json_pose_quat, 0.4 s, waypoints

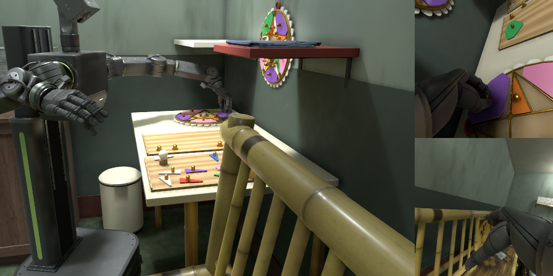R 390 -576 258, 72 1 -69, 53 -65 54, 81, tips 13 -10 103, 18 89 104, 3 90 105, -11 90 102, -24 88 86. L 577 536 55, 1 0 -100, -88 48 -1, 5, tips 12 -30 104, 21 -48 106, 5 -46 106, -8 -35 52, -18 -34 47. Base. Camera 694 -1237 437, -11 95 -29, 99 12 1
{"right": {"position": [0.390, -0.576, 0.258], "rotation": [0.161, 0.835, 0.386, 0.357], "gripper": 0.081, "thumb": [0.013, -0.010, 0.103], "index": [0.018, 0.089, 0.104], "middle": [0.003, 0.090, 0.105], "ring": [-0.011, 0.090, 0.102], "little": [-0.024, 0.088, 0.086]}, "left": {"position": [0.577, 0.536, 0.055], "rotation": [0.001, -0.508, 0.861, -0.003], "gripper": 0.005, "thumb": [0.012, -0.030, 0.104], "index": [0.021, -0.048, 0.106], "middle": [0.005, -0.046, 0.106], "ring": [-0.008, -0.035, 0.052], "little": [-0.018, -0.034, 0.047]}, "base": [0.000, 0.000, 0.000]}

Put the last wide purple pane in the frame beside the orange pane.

{"right": {"rotation": [0.160, 0.835, 0.386, 0.358]}, "left": {"position": [0.577, 0.536, 0.051], "rotation": [0.002, -0.508, 0.861, -0.002], "gripper": 0.000, "thumb": [0.014, -0.035, 0.103], "index": [0.020, -0.043, 0.105], "middle": [0.005, -0.045, 0.105]}}
